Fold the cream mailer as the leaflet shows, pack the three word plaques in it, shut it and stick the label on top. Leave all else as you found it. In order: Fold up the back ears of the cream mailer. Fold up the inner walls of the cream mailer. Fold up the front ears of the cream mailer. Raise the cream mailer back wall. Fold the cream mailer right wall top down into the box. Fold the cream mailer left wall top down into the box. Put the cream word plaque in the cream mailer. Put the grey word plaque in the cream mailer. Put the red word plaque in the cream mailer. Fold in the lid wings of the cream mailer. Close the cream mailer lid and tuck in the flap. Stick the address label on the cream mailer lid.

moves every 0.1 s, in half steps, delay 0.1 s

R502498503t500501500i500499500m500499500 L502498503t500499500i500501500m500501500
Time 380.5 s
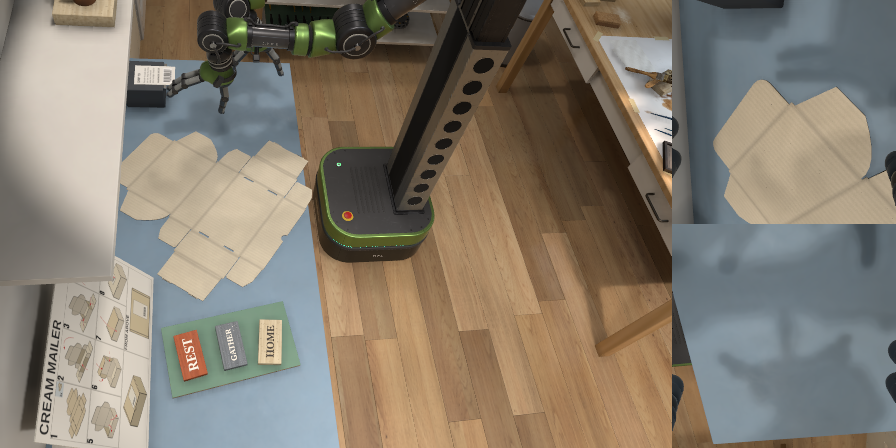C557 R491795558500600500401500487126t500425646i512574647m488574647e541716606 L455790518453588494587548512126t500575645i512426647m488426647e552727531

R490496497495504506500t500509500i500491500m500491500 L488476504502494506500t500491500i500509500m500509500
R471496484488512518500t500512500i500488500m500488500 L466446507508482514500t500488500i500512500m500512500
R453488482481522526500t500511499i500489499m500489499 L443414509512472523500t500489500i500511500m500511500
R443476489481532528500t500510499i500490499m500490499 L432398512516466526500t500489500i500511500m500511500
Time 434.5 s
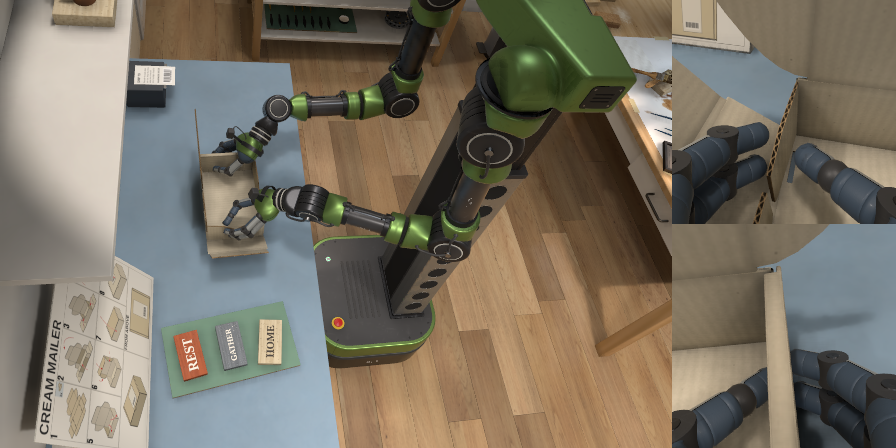C557 R470823490426566488482499598004t500489643i512510645m488510645e592775531 L484813436422552466467511594018t500516645i512482647m488482647e617774418

L495404486517524476500t500502501
L495398479528516480500
L496404464538508485500
L501418440543504488500
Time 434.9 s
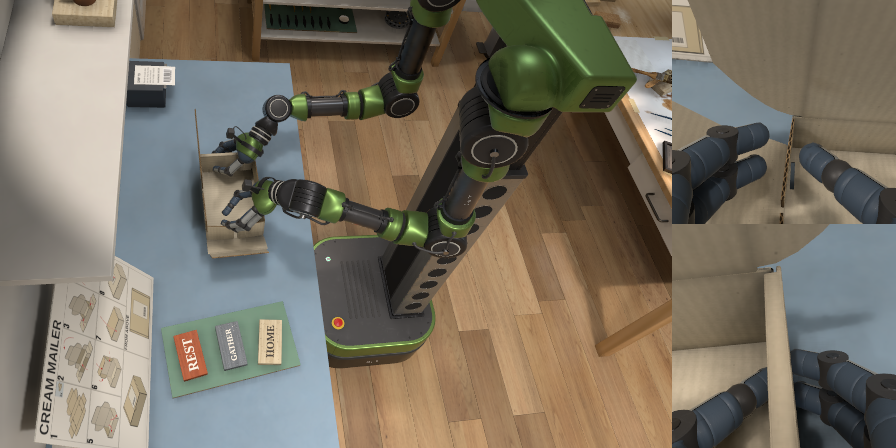C557 R470823490426566487482499598004t500489643i512510645m488510645e592775531 L484799433426565481480505598020t500519646i512482646m488482647e614775420

L507440411544502493500
L514468386544502496500
L518496371540502498500
L520522367539502499500
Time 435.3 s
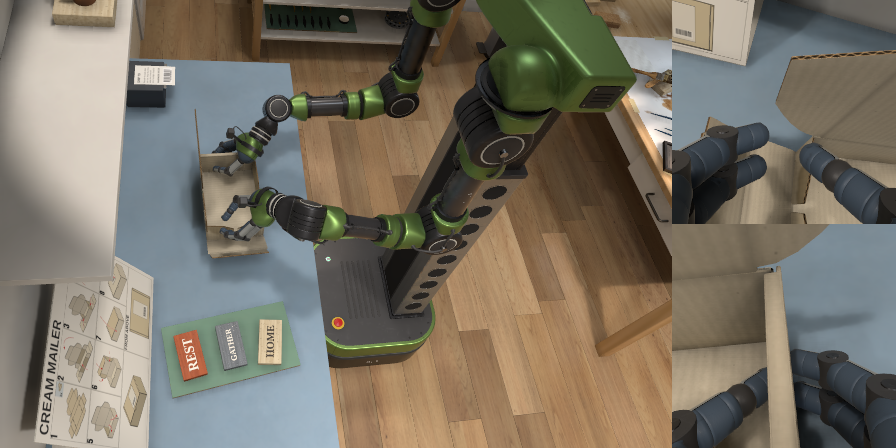C557 R470823490426566487482499598004t500489643i512510645m488510645e592775531 L485790420429571499481483597020t500519646i512482646m488482647e609775422

L520544374534500500500
L518568391531500502500
L513594419527500503500
L507614451522500504500
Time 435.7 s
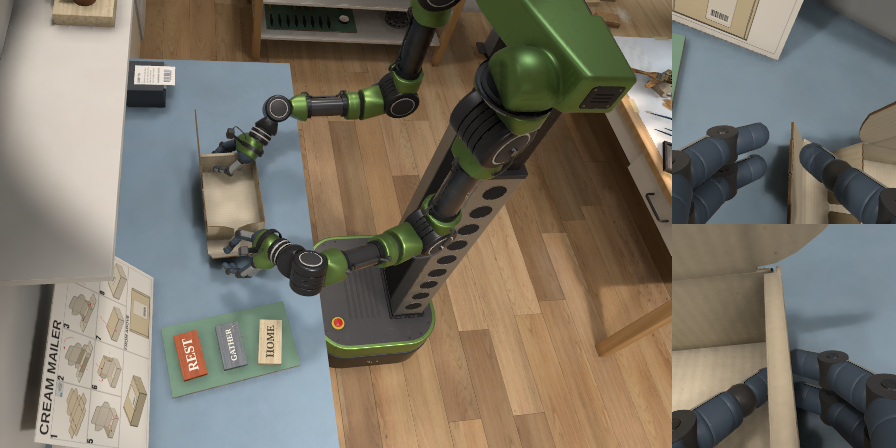C557 R470823490426566487482499598004t500489643i512510645m488510645e592775531 L488797401429569513482464592020t500519646i512482646m488482647e604775421

L503610480517498503500
L501576494511498502500
hold
L501514502
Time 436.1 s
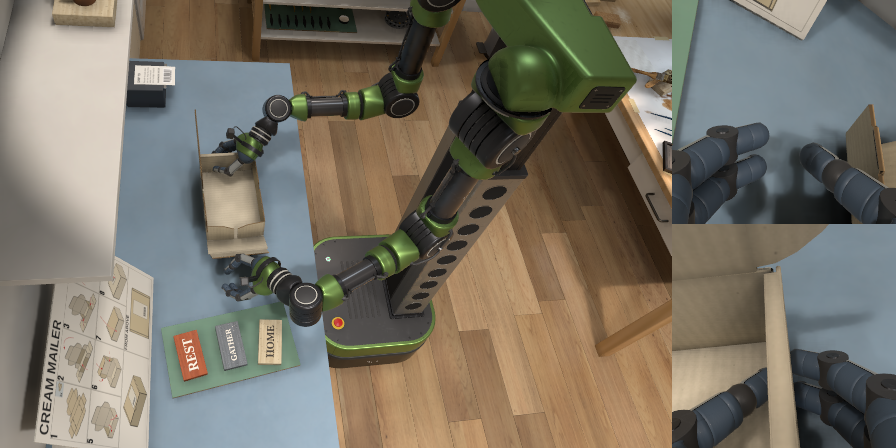C557 R470823490426566487482499598004t500489643i512510645m488510645e592775531 L488812397428566520483455588020t500519646i512482646m488482647e602775420

hold
L500502503
hold
L497504512497500500500t500508500i500493500m500493500
L492514537494500499500t500510500i500490500m500490500
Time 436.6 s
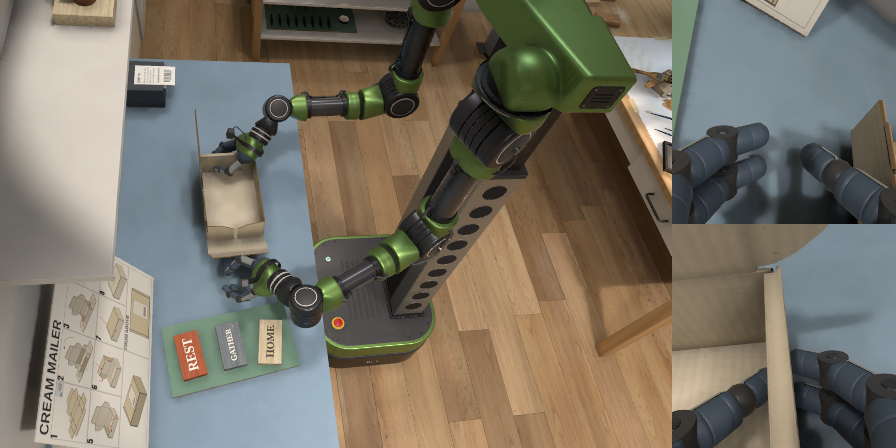C557 R470823490426566487482499598004t500489643i512510645m488510645e592775531 L488813397428566520483455587020t500519646i512482646m488482647e602775419

L489516557499500498500t500506500i500494500m500494500
L488506563511500502500t500508500i500493500m500493500
L489490560522500504500t500505500i500495500
L488478563526500506500
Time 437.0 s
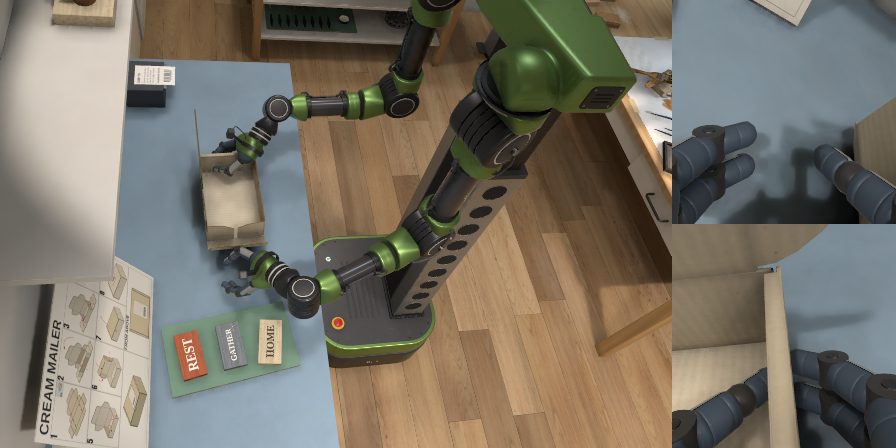C557 R470823490426566487482499598004t500489643i512510645m488510645e592775531 L487815404428567520482455588038t500528646i512474647m488473647e603775421

L487472568521500505500
L485468575515500504500
L484470581
L482472584
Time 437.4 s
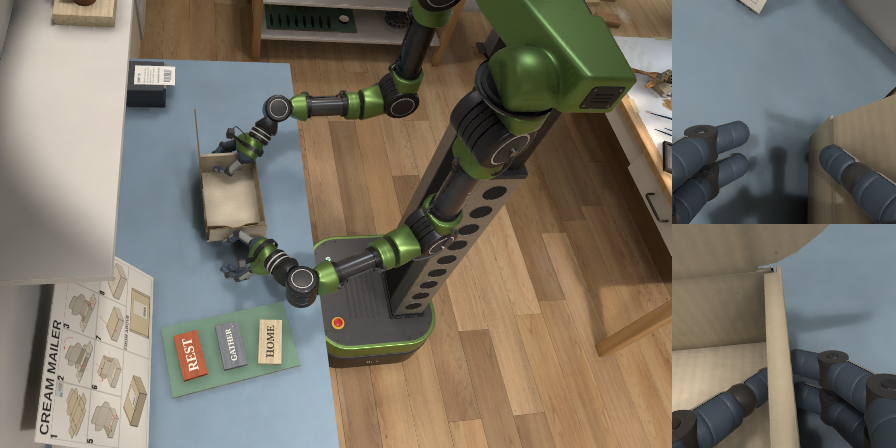C557 R470823490426566487482499598004t500489643i512510645m488510645e592775531 L485811414427562527483445582045t500532646i512470647m488470647e605775422

L483478586
L481486587
L482496582498500501500t500506500i500495500m500494500
L485508572491500501500t500509500
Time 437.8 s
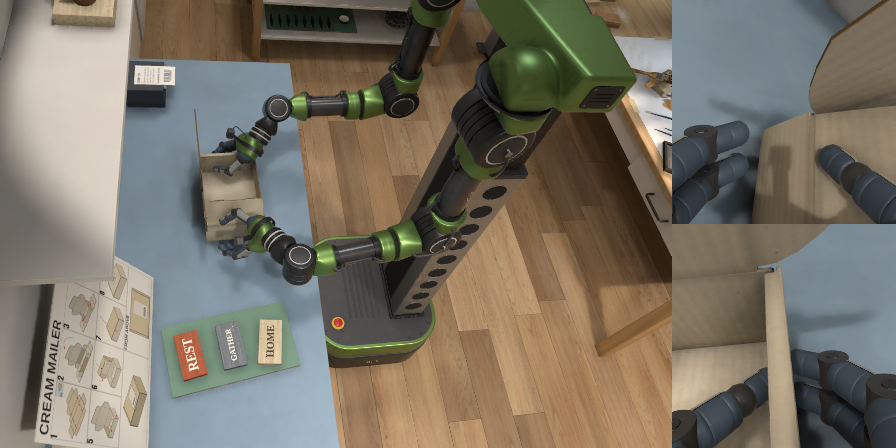C557 R470823490426566487482499598004t500489643i512510645m488510645e592775531 L482807427426561528483443581043t500530645i512470647m488470647e608775422

L490520559480498502500t500510500
L495528541468494503500t500508500
L497530527462494505500t500499500i500502500m500502500
L498528514459494505500t500487499i500508499m500509499
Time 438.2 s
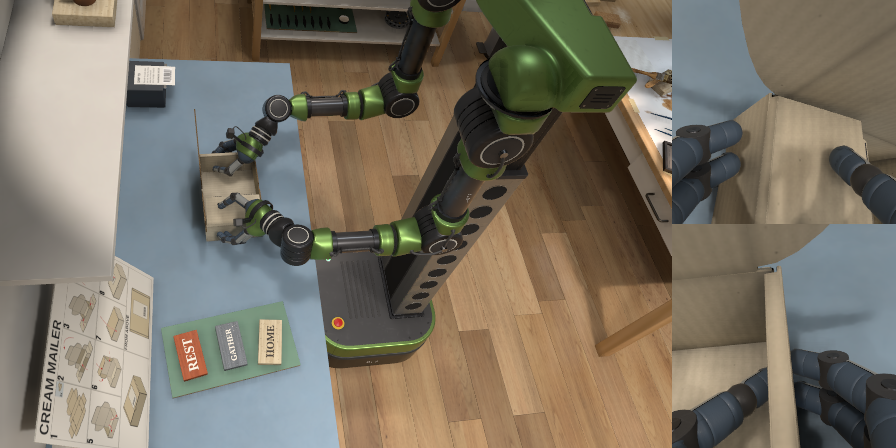C557 R470823490426566488482499598004t500489643i512510645m488510645e592775531 L480809437425563522483450585057t500539645i512465646m488465647e610775422

L499524508461496504500t500476495i500516497m500516497
L500522503464498499500t500474493i500517496m500518495
L500520503470498497500t500482495m500518496
L500520503474500494500t500487496i500515496m500519496
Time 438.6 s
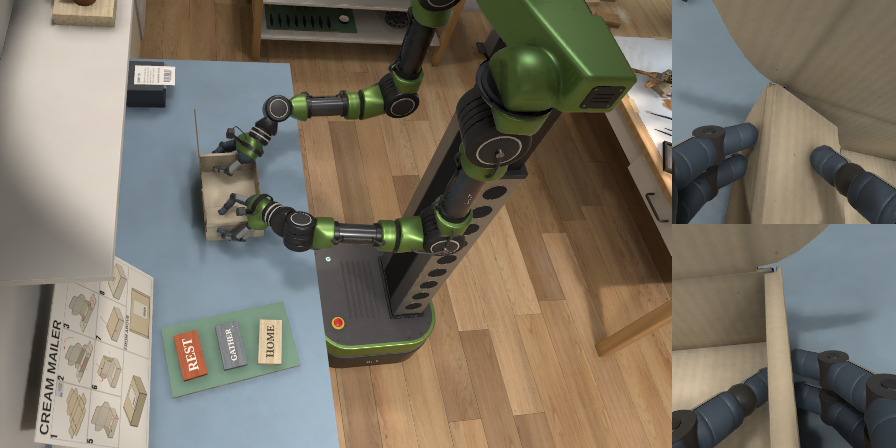C557 R470823490426566488482499598004t500489643i512510645m488510645e592775531 L480813438423564506481468593031t500522642i512477645m488472645e612775421

L500518503476500495500t500496500i500509499m500513498
L501518502481500494500t500502503i500503501m500507500
R497512500 L502518503484500494500t500502502i500505500m500510499
L501518502485500493500t500502501i500504499m500506499
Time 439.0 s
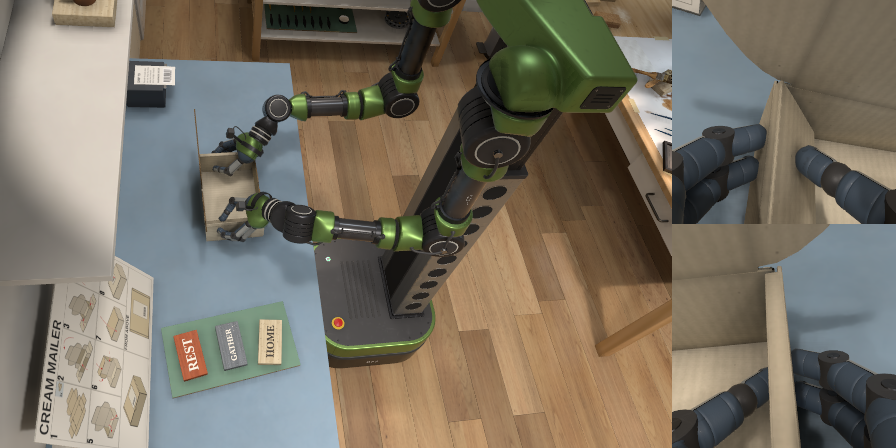C557 R470823490426566487482499598004t500490643i512510645m488510645e592775531 L480815437424565497481482597019t500516642i512481644m488478645e612775421

L500516500484500494500t500499501i500504500m500506500
L500516500484500494500t500501501i500502500m500503500
L499514498485500496500t500495499i500507498m500508498
L500514497485500496500t500486495i500514495m500514495
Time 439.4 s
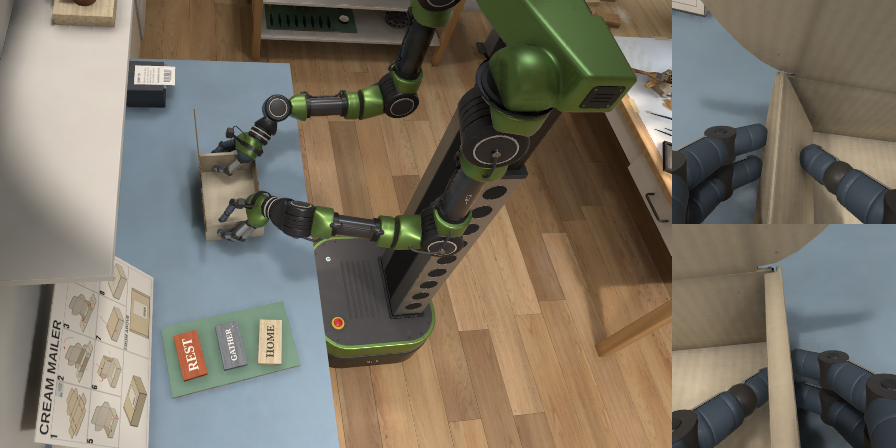C557 R470823490426566487482499598004t500490643i512510645m488510645e591775531 L480817437426566491480492598021t500519644i512482645m488480646e611775421

L501514494485500496500t500482492i500517494m500517494
L502514496484500494500t500486494i500514495m500514495
L502514496485500493500i500514495m500513496
L502516496485500493500t500489496i500512496m500510497
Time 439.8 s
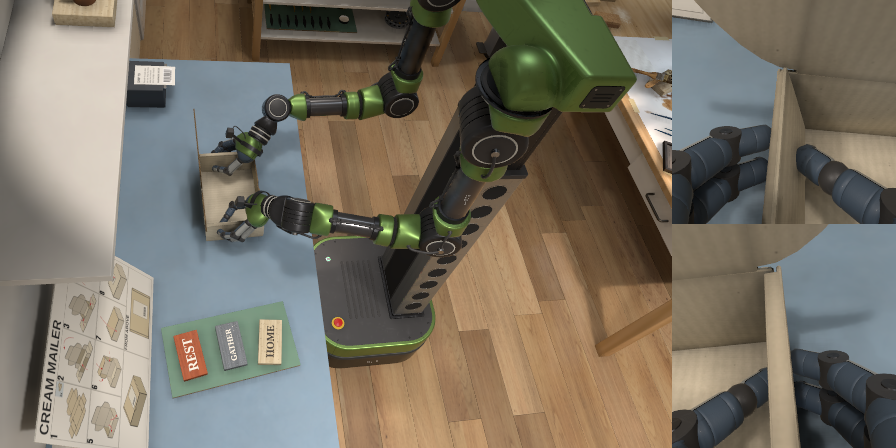C557 R469823490426566487482499598004t500489643i512510645m488510645e591775531 L480818436427566485480501598012t500515643i512486644m488485644e610775421

L503516493486500495500t500490497i500511497m500508498
Lt500492498i500509498m500506499
Lt500493498i500508498m500504500
Lt500494498i500506498m500502500
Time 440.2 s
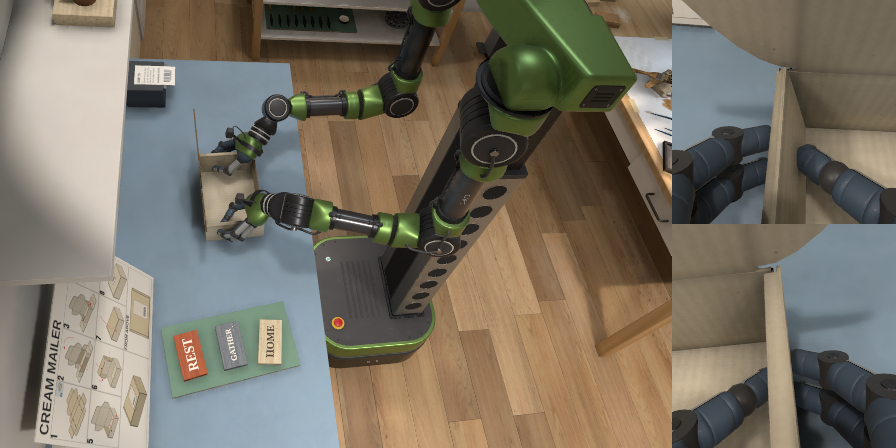C557 R469823490426566487482499598004t500489643i512510645m488510645e591775531 L481818436427566480480508598011t500515643i512487644m488488644e610775421

L500514497499500496500t500496499i500504499m500500501
Lt500498500i500502499m500499500
Lt500499501i500502500m500498501
Lt500500501
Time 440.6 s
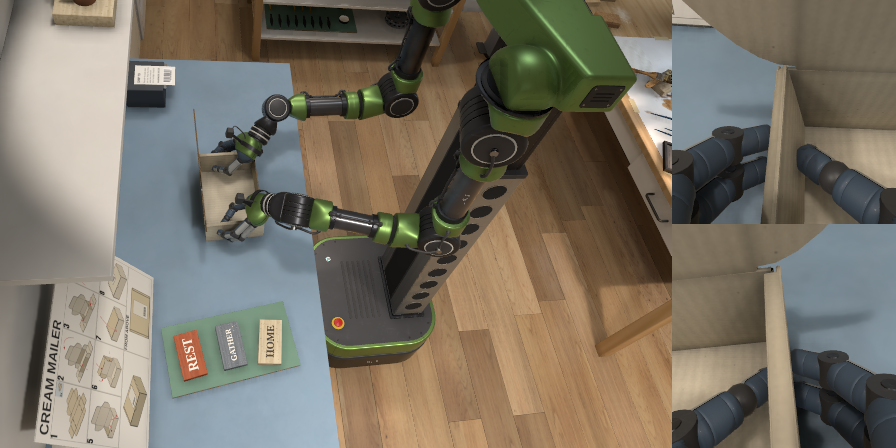C557 R469823490426566487482499598004t500489643i512510645m488510645e591775531 L481818436428566479480509598012t500516643i512486644m488487645e610775421

L502508496502500499500t500495499i500505499m500503499
L499506496504500502500t500487495i500511496m500509496
L501504494506502505500t500484493i500513494m500510495
L499504496507502507500t500483493i500515494m500511496
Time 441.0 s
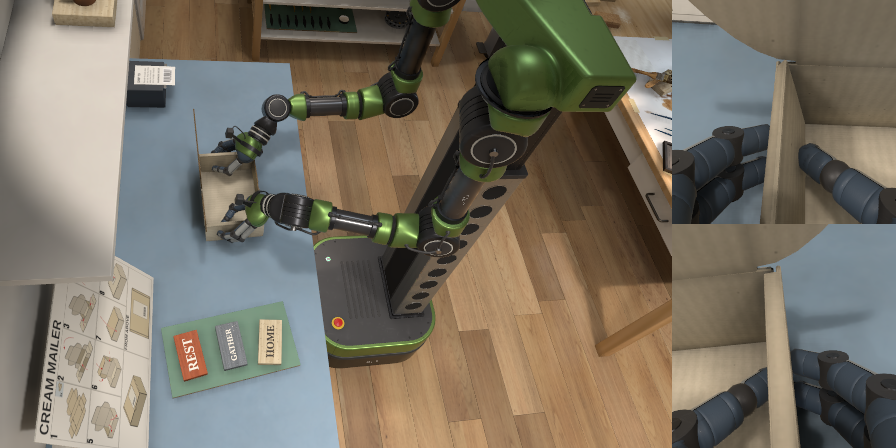C557 R469823490426566487482499598004t500489643i512510645m488510645e591775531 L481819435428566480480509598012t500516644i512487645m488488645e610775421

L500502497507502507500
L500500497507502507500
L500500497509502506500i500513495
L498500497510502507500t500486494i500512495m500508497
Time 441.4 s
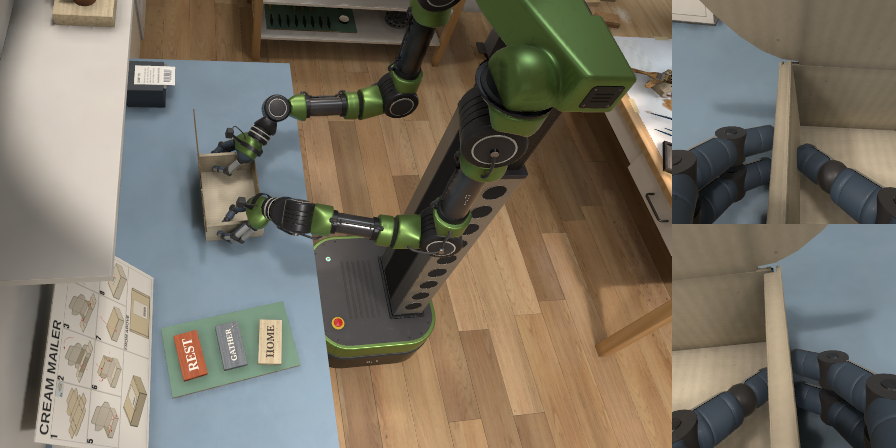C557 R469823490426566487482499598004t500489643i512510645m488510645e591775531 L481819435425564483481504598009t500515644i512488644m488489644e611775421

L499506498507500507500t500490496i500508497m500505498
L499518498504498505500
L499528498500496503500t500488495i500509497m500507498
L499536498497496500500t500486494i500511496m500508497
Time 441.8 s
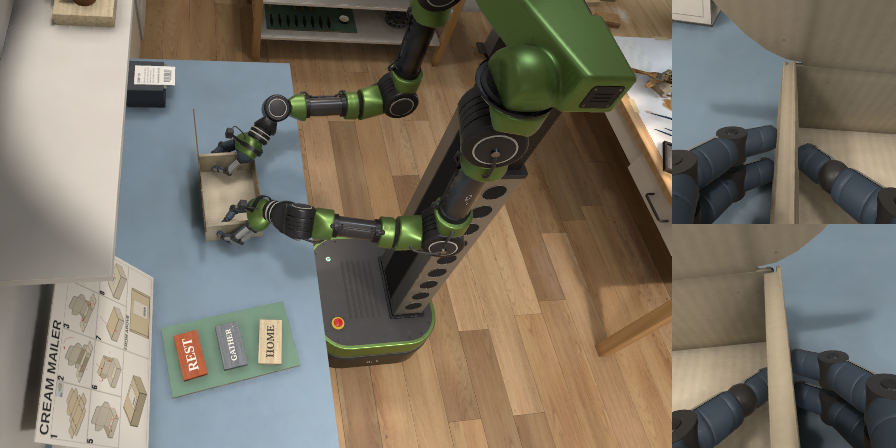C557 R469823490426566487482499598004t500489643i512510645m488510645e591775531 L480820435423562486482500598010t500515644i512489644m488489644e612775421

L500538497t500485493i500512495m500510496
L502536499t500485494i500509497
Li500509497m500510497
L502532499498500501500
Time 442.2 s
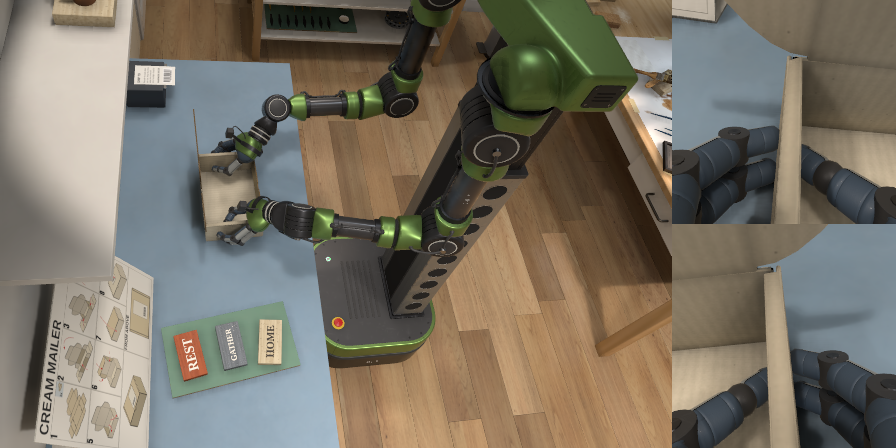C557 R469823490426566487482499598004t500489643i512510645m488510645e591775531 L480821435424562484479500598004t500511642i512490643m488490643e611775421

L500532500i500510497
hold
hold
L500532500t500489495i500508497m500508497
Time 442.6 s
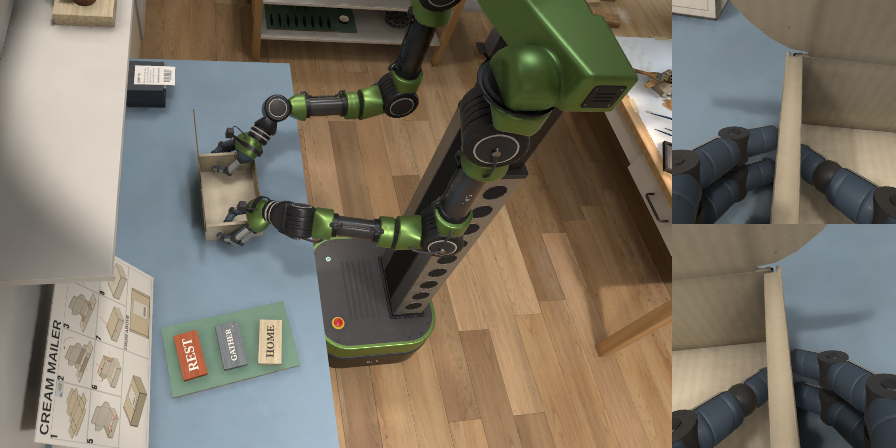C557 R469823490426566487482499598004t500489643i512510645m488510645e591775531 L480821435424563483479501598004t500511642i512490644m488490644e611775421

L500536500t500492497i500505498m500505498
L500540500497500502500t500495498i500503499m500503499
L500542500t500497500i500502500m500502500
Lt500498500i500501500m500501500
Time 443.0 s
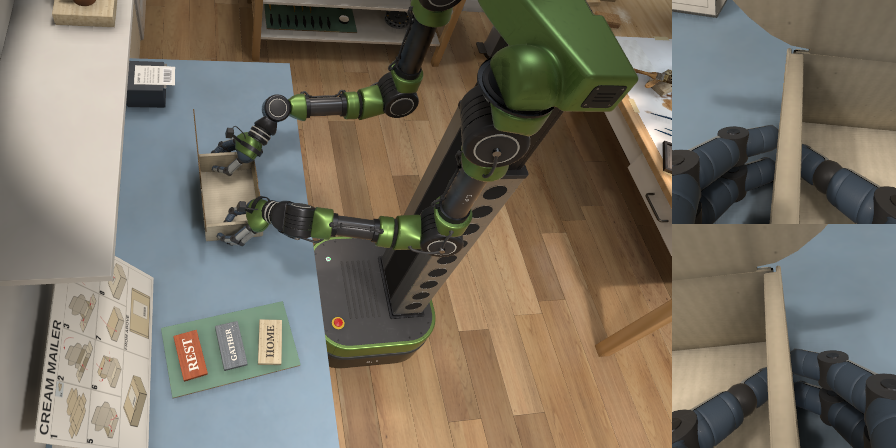C557 R469823490426566487482499598004t500489643i512510645m488510645e591775531 L480822435425564483478501598005t500511642i512489644m488489644e611775421

L500538500497500507500t500499500i500500501m500500501
Lt500499500
Lt500499500i500499500m500499500
Lt500498500i500501500m500501500
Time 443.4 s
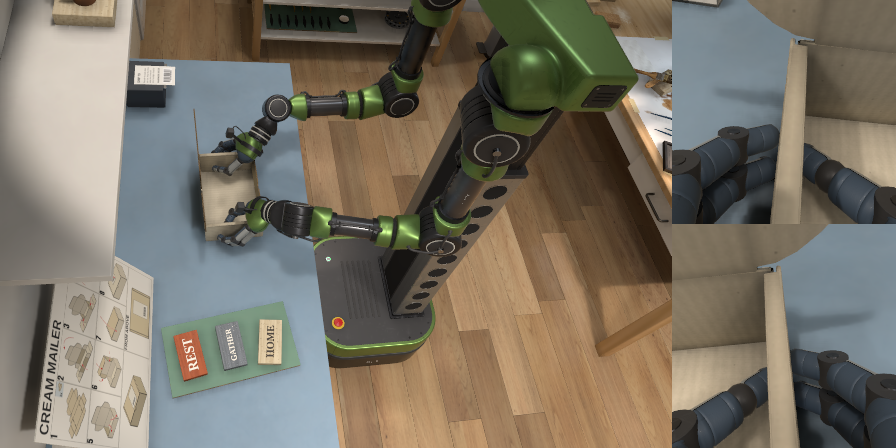C557 R470823490426566488482499598004t500489643i512510645m488510645e591775531 L481823435427566482478502597008t500513644i512489645m488489645e610775421

hold
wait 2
Ri500487494m500486494 L497532502
R500510500t500509496i500493498m500493498 L497524502t500501500i500496501m500496501
R499508498498498511500t500499500i500500501m500500501 L497516502499502513500t500514502i500483502m500483502
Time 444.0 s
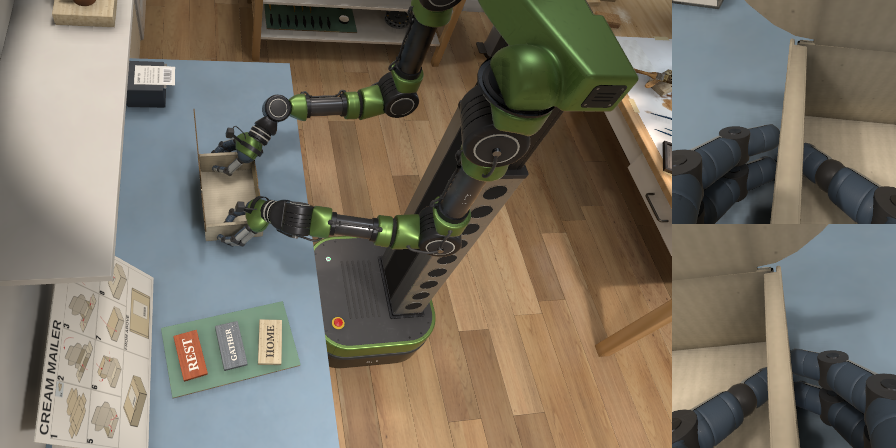C557 R470823490426566488482499598004t500489643i512510645m488510645e591775531 L481823434427566482478503597008t500514644i512489645m488489645e610775421

R497506500497498512500t500498500i500501500m500501500 L495506504t500527502i500471502m500471502
R497502500t500498500i500503500m500503500 L495496504499504513500t500528500i500471500m500471500
R499486498497498502500t500497500i500504499m500504499 L496478505501506504500t500519499
R503466500499496488500t500490501i500510500m500510500 L500460503504506492500
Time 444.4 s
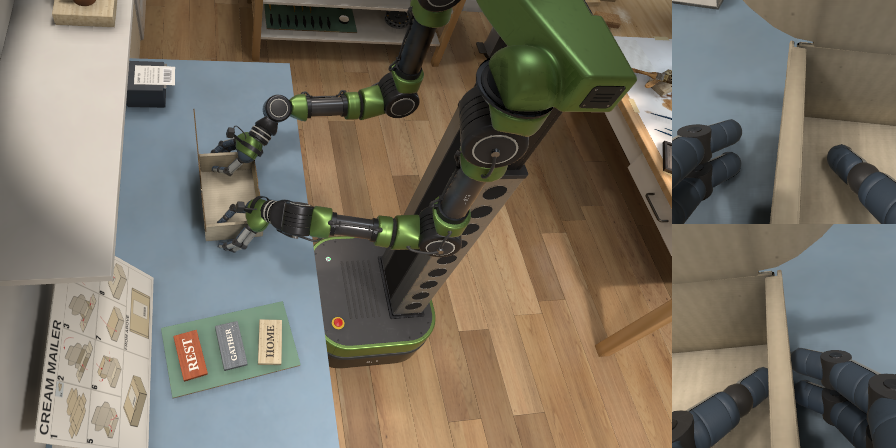C557 R469822490425564487482499598009t500486644i512513646m488513646e592775531 L481823435427566483478502598062t500540646i512461647m488461647e610775421

R512434506501496474500t500482501i500518501m500518501 L510430503508506477500
R523404515506498464500t500475501i500524501m500525501 L526406499510502466500
R532386531508500457500t500479501i500521501m500521501 L542388487510500459500
R533380545511500457500 L549384469507498455500
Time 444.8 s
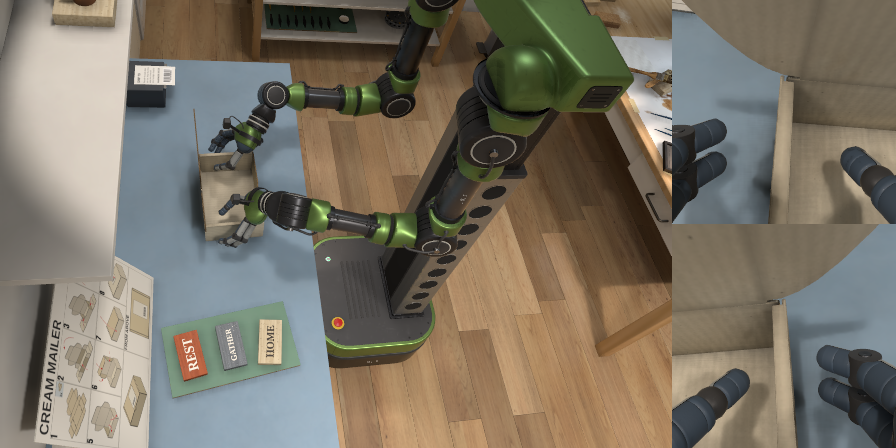C557 R471812491434574486480501598051t500465645i512533647m488533646e590775531 L482812435435575488481500598073t500545645i512456646m488456646e608775421

R517396552514496475500 L552406445508498453500
R500420552518490497500i500503500m500503500 L548436423507498451500
R487444547522484516500 L545468406507498451500
R478456541523480528500 L543488395507498451500
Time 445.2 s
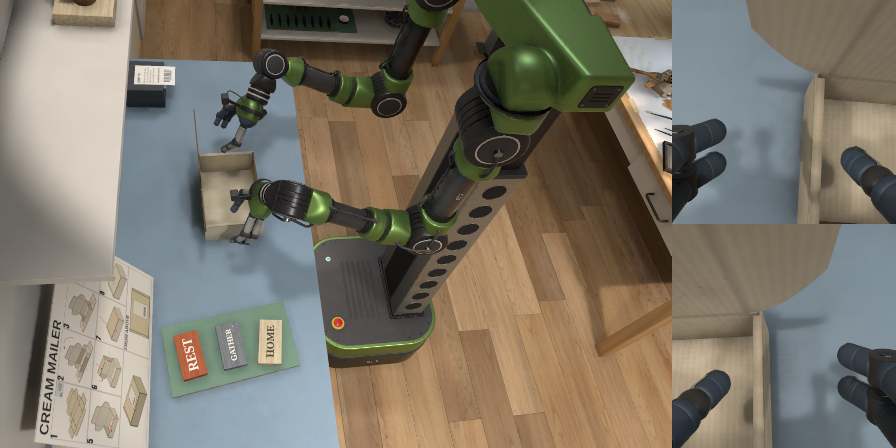C557 R474797498444582490477496597069t500457646i512542647m488542647e584775530 L490799427456589491481501598073t500546645i512455646m488455646e602775421

R477462536523478535500 L545500391507498451500
R479464535524476537500 L543506392508494453500
R480464534524476537500 L539508408507482465500
R481464531526474536500 L529510425505468479500
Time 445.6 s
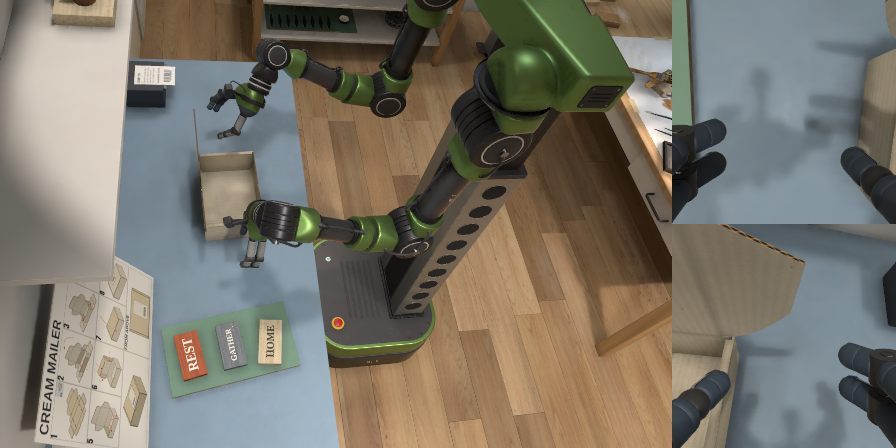C557 R470791504431572492467479592069t500456646i512543647m488543647e584775530 L497799411480598494479502598073t500546645i512455646m488455646e591774418

R482462530526474536500 L526510440503458490500
R485462531527474535500 L524510448501454494500
R488462528527474535500 L524510451500452497500
R490462527529476533500 L521510450502450499500
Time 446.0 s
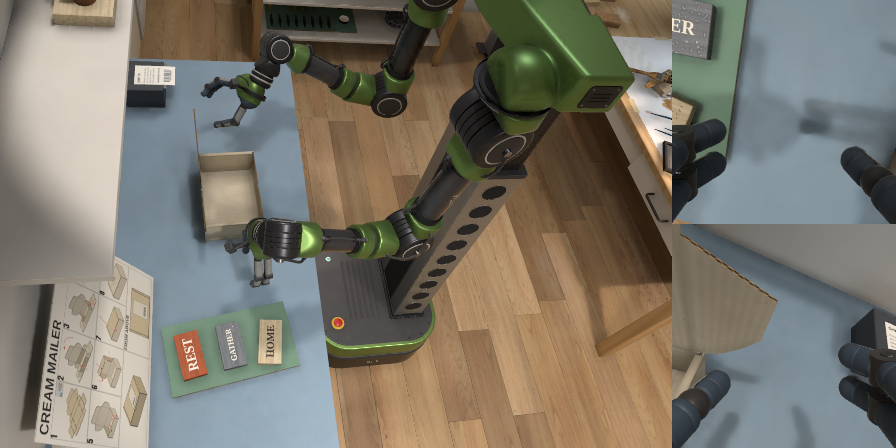C557 R466784509420559491461459582069t500456646i512543647m488543647e585775530 L501800400488599493459502591073t500546645i512455646m488455646e591774416

R492462523528474532500 L521510450502450499500
R495462521529474531500 L521510450502450499500
R498462521529474531500 L521510450502450499500
R501464522529474531500 L521510450500452500500
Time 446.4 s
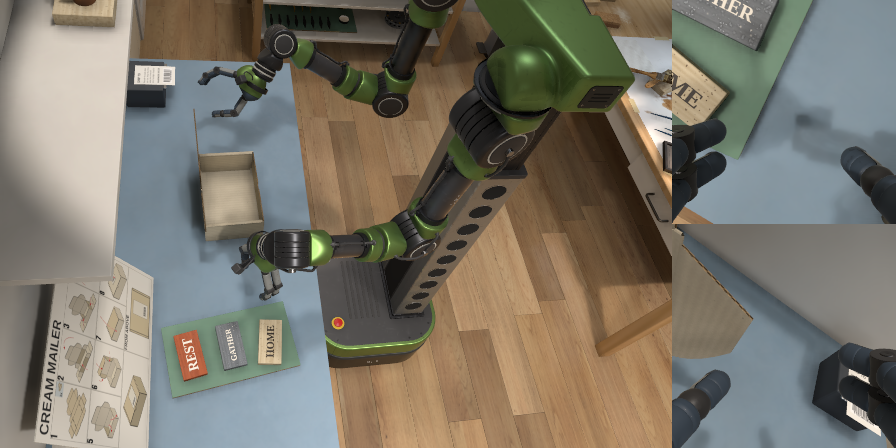C557 R465778512412546487459440569069t500456646i512543647m488543647e586775530 L504802393491599491436501577073t500546645i512455646m488455646e594775417

R504466519531474529500 L523510449499452498500
R506466518531472529500 L523510449500452497500
R507468517533472528500 L523508449502450499500
R511468515533472525500 L521510450502450499500
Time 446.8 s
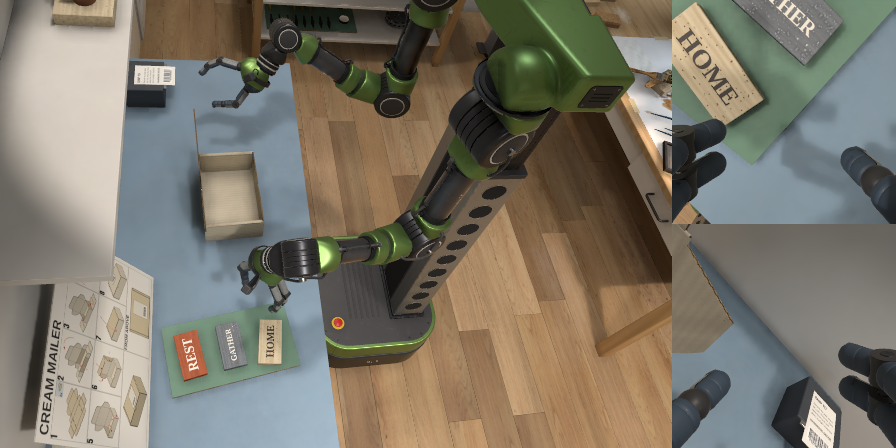C557 R465772515408534480461423551069t500456646i512543647m488543647e588775531 L507804384495599490418501557073t500546645i512455646m488455646e597775418

R512470513533474525500 L521510450500450500500
R514472512535474524500 L521510450502450499500
R517474513535472524500 L522510452502452499500
R517474513536472523500 L521508450502452499500
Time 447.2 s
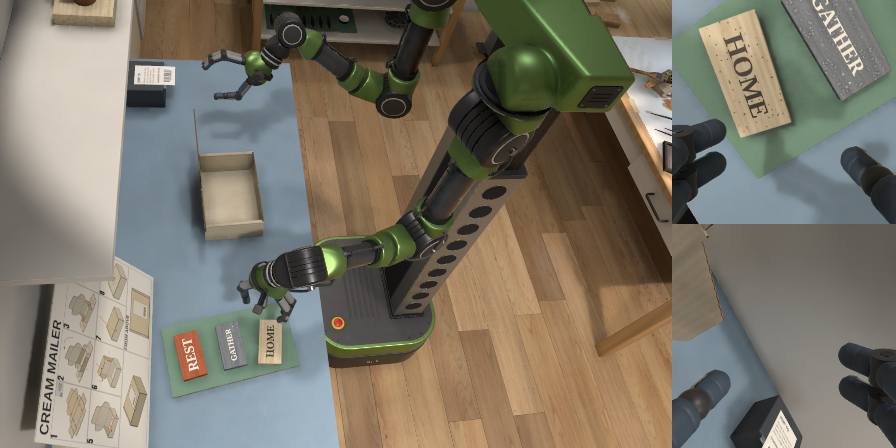C557 R466768517407526472466411530069t500456646i512543647m488543647e589775530 L510805376498599490406501533073t500546645i512455646m488455646e599775418

R519478513535472521500 L521510450500452497500
R521480512535472521500 L521514450500452497500
R523482511536472519500 L517534458506460498500
R524484510534474517500 L514554468510470500500
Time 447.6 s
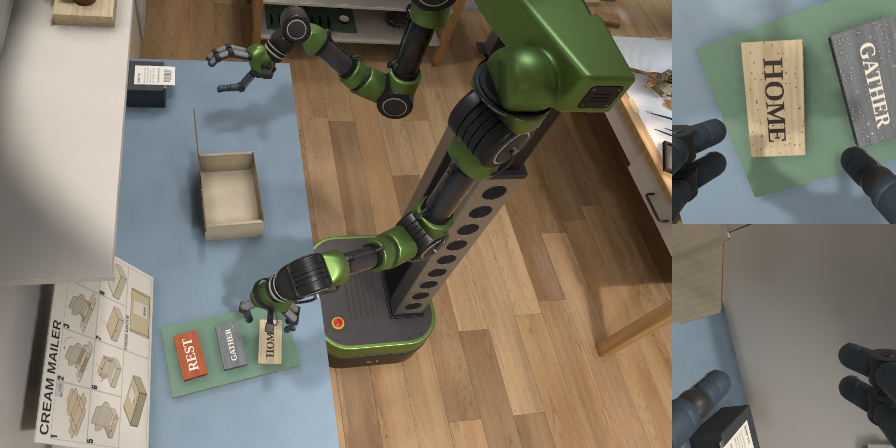C557 R469764519410521462474404507069t500456646i512543647m488543647e590775530 L513807369502600491400503507073t500546645i512455646m488455646e599775418

R519488506527480513500 L510550480510482500500
R514494505
L503512498
hold
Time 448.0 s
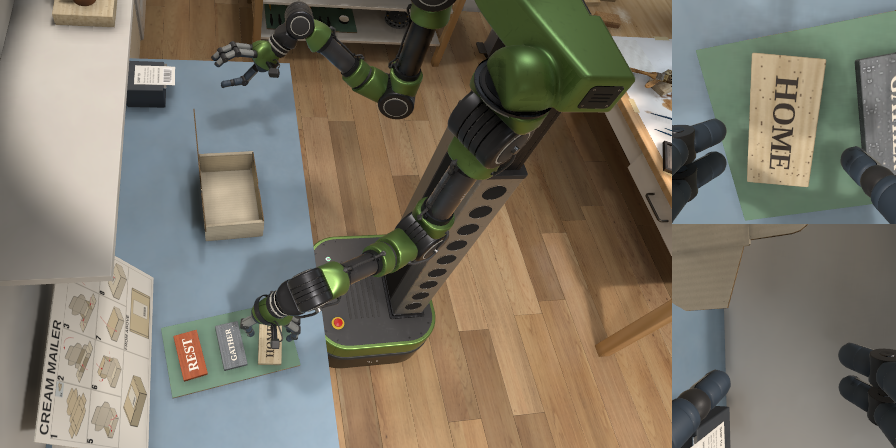C557 R472762519413521456481402491069t500456646i512543647m488543647e591775530 L514814365503600496400503497073t500546645i512455646m488455646e599775418

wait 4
R503498500
R504496502
hold
hold
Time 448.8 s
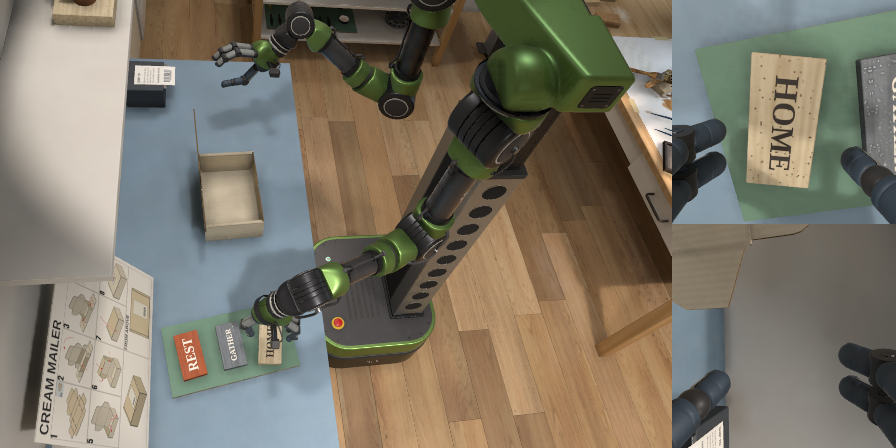C557 R472762520413521456481402491069t500456646i512543647m488543647e592775530 L514814365503600496400503497073t500546645i512455646m488455646e599775418

R503498500
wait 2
L504520499503500500500t500491500i500509500m500509500
L504540499506500501500t500488500i500512500m500512500
L506556498t500488500i500512500m500512500
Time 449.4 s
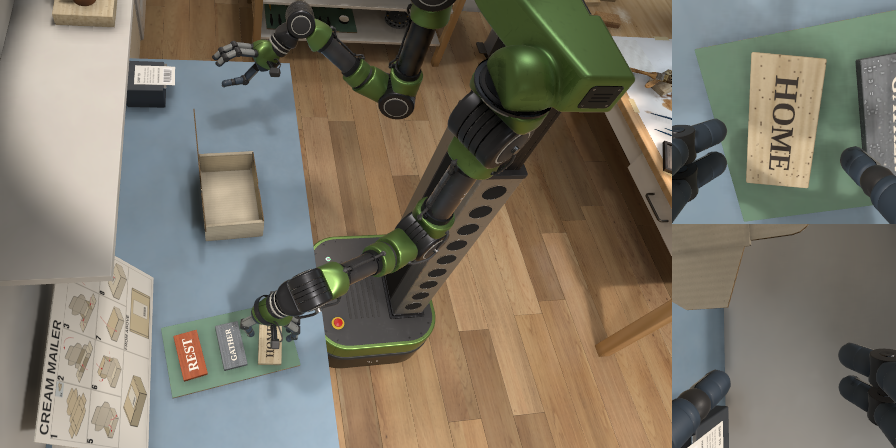C557 R472762520413521456481402491069t500456646i512543647m488543647e592775530 L514815365503600496400503497070t500544645i512457646m488457646e599775418

L503556498t500488500i500512500m500512500
L503540500503500500500t500498500i500502500m500502500
Lt500495499i500504499m500504499
hold
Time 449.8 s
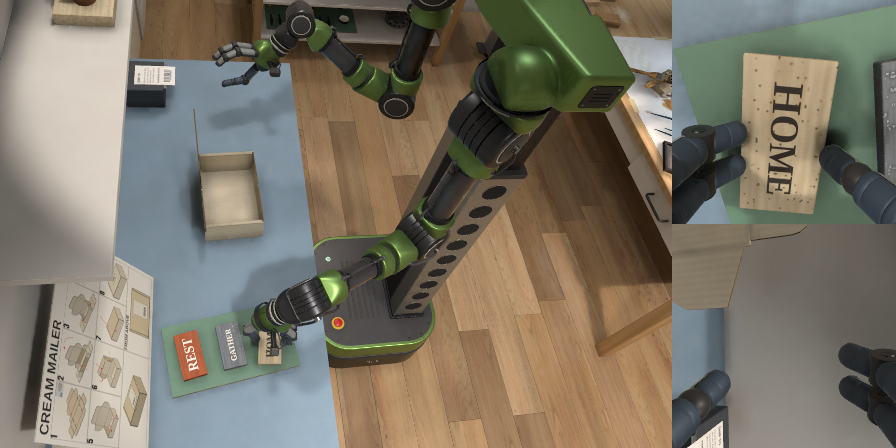C557 R472762520413521456481402491069t500456646i512543647m488543647e592775530 L515822365502600499400502497047t500532645i512468646m488468646e600775418

L503518500t500494499m500504500
hold
hold
hold
